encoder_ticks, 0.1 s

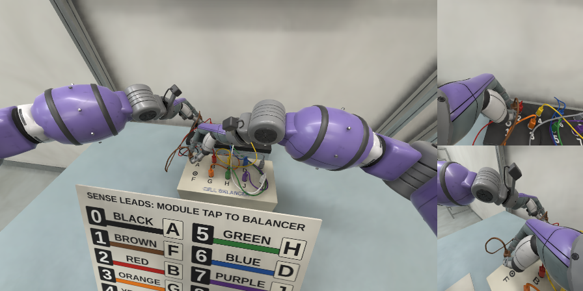R joints 87 39 -74 119 -115 47 -115, 421 73 187, -29 57 -76, 89 46 0, 2, tips 15 34 124, 16 57 126, 7 45 63, -10 43 56. L joints 103 47 -91 100 51 -39 96, 608 75 176, 13 -63 -77, -98 -21 0, 1, tips 17 -36 125, 17 -59 126, 6 -45 63, -10 -43 55. Torso joints 469. Base. Head 0 46. Camera 149 0 508, 70 0 -72, 0 -100 0
3043,2490,1209,3398,740,2588,745,2,15,34,124,16,57,126,7,45,63,-10,43,56,3222,2578,1009,3183,2631,1602,3142,1,17,-36,125,17,-59,126,6,-45,63,-10,-43,55,469,0,0,2048,2048,2569

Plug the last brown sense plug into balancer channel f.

3014,2492,1196,3390,711,2565,738,0,16,48,120,18,43,121,7,45,62,-10,42,56,3192,2574,1008,3174,2593,1621,3159,0,19,-50,120,19,-44,120,6,-45,63,-10,-43,55,468,0,0,2048,2049,2569
